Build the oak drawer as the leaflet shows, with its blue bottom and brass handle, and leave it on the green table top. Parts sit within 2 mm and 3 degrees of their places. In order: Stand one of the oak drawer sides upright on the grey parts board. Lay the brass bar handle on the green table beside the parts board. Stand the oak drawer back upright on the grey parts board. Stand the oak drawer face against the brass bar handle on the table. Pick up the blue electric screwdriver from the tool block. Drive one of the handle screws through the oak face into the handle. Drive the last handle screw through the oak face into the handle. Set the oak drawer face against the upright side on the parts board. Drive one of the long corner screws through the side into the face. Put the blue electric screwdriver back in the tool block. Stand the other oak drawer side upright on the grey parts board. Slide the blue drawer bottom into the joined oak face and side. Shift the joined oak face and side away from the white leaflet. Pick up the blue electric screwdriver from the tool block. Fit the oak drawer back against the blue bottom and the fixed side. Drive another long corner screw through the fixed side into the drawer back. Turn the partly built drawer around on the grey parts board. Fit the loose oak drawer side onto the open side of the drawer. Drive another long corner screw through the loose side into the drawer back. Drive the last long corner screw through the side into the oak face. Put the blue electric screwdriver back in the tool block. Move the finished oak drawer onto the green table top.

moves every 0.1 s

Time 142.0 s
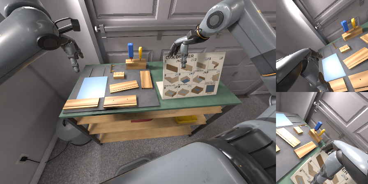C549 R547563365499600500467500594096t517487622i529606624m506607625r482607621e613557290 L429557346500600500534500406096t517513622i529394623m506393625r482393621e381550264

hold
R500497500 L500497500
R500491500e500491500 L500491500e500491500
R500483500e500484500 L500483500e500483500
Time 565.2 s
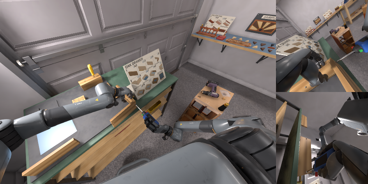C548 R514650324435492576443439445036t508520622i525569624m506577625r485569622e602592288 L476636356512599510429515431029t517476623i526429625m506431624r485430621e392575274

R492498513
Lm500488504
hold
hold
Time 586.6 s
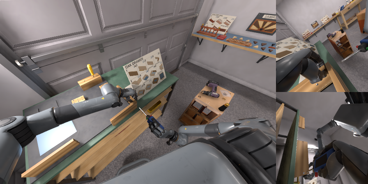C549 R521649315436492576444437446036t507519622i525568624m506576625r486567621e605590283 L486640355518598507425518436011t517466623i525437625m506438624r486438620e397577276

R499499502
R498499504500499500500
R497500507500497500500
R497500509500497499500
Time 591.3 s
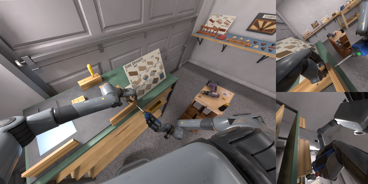C549 R517650323431492572447437443036t507519622i525568624m506576625r486567622e602590288 L486640355518598507425518436011t517466623i525437625m506438625r486438620e397577276

Lt508459477m500513495r500505498
R498499502r500497500
R498499501
hold
R499499501t513546481r499500500
R499499501
hold
Rr500497499
hold
Rr500496499
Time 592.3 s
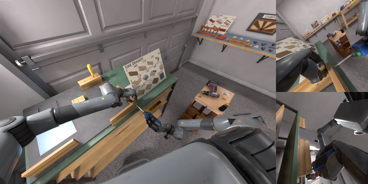C549 R517650323431492572447437443036t507520622i525568624m506576625r486568622e603590288 L486640355518598507425518436011t517466623i525437625m506438625r486438620e397577276

hold
hold
R499499501501500499500
R499499501502500498500
R499499501503500497500
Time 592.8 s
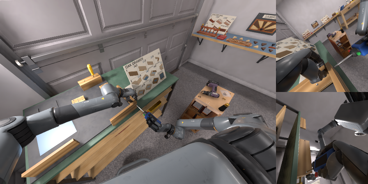C549 R517650323431492572446439441036t508519622i525568624m506576625r486567622e603590288 L486640355518598507425518436011t517466623i525437625m506438625r486438620e397577276

R498499501503500497500
hold
R499499501i498474490r500498500
R499499501500499499500
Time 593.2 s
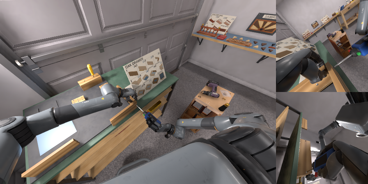C549 R517650323431492572445442440036t508519622i525568624m506576625r486567622e603589288 L486640355518598507425518436011t517466623i525437625m506438625r486438619e397577276

hold
Rr499500500
R498499501500500500500
hold
Rt511546481r500498500
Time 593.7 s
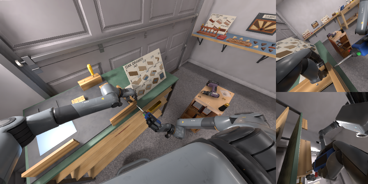C549 R517650323431493572445442440036t508519622i525568624m506576625r486568622e603589288 L486640355518598507425518436011t517466623i525437625m506438625r486438619e397577276

hold
hold
R499499501r499500500 L499499500500500500500
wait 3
Rr500498500 L500500500t506463481i498526488m500512495r500504499
